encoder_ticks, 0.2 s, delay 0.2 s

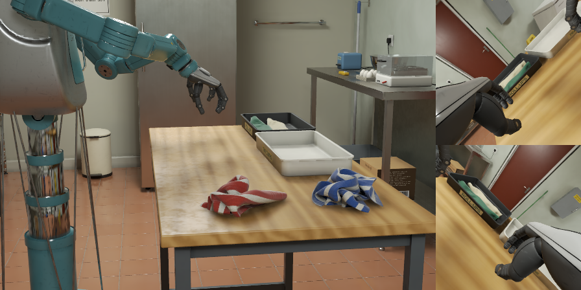R joints 68 35 -87 95 31 -62 69, 545 -146 134, 7 0 -100, 100 7 7, 36, tips 15 21 124, 21 72 125, 4 72 125. L joints 36 16 -39 93 10 -77 35, 545 115 135, 7 1 -100, -100 7 -7, 36, tips 15 -22 124, 21 -72 126, 4 -73 126. Torso joints 458. Base. Camera 326 -2094 437, 12 97 -21, 99 -13 -1
2823,2449,1061,3126,2404,1341,2836,36,15,21,124,21,72,125,4,72,125,2462,2225,1607,3110,2161,1171,2450,36,15,-22,124,21,-72,126,4,-73,126,458,0,0,2048

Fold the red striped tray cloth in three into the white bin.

2822,2455,1062,3132,2404,1343,2837,36,15,21,124,21,72,125,4,72,125,2463,2223,1605,3113,2157,1166,2452,36,15,-21,124,21,-72,126,4,-73,125,458,-2,-13,2048
